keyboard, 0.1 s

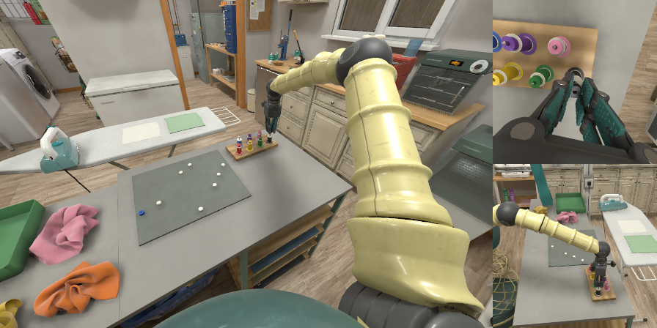R 140 510 907, 0 100 0, 95 0 32, 15. Base. Camera 626, 0 65 76, 100 0 0

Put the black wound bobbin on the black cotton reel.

> f4 x15
